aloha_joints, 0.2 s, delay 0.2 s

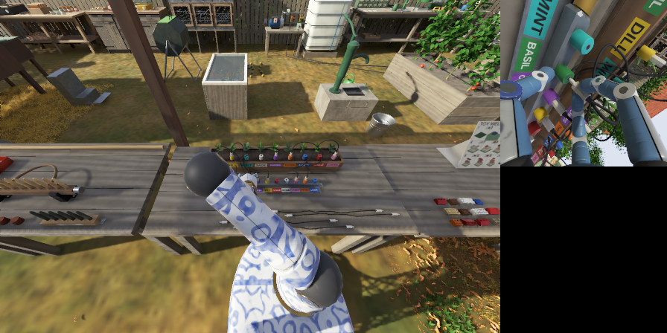R joints -59 54 -31 130 17 -40 29, 537 160 89, 78 1 -62, 62 3 78, 35, tips 0 -52 147, 11 -3 141, -12 -3 141. Torso joints 587. Base. Head 0 51. Camera 16 151 825, 63 0 -78, 0 -100 0
[-1.028, 0.946, -0.543, 2.273, 0.297, -0.694, 0.512, 0.25, 0.000, -0.052, 0.147, 0.011, -0.003, 0.141, -0.012, -0.003, 0.141, 0.587, 0.000, 0.000, 0.000, -0.005, 0.893]

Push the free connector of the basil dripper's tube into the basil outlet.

[-1.013, 0.973, -0.532, 2.262, 0.295, -0.710, 0.520, 0.23, 0.000, -0.052, 0.147, -0.010, -0.005, 0.128, 0.009, -0.004, 0.129, 0.587, 0.000, 0.000, 0.000, -0.004, 0.893]
